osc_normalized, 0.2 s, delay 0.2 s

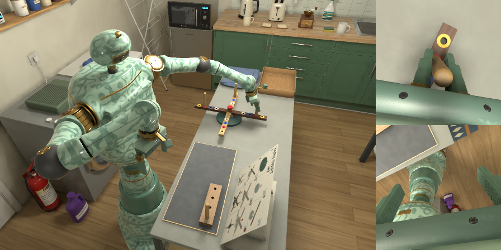R 370 -225 442, 0 0 -100, 0 -100 0, 110. L 479 654 124, 37 18 -91, 41 -91 -1, 18. Base. Camera 809 -682 1127, -41 64 -65, 86 52 -3

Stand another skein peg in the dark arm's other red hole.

[0.000, 0.000, 0.000, 0.000, 0.000, 0.000, -1.00, 0.001, 0.000, -0.004, 0.000, 0.000, 0.000, 0.71, 0.000, 0.000, 0.000]
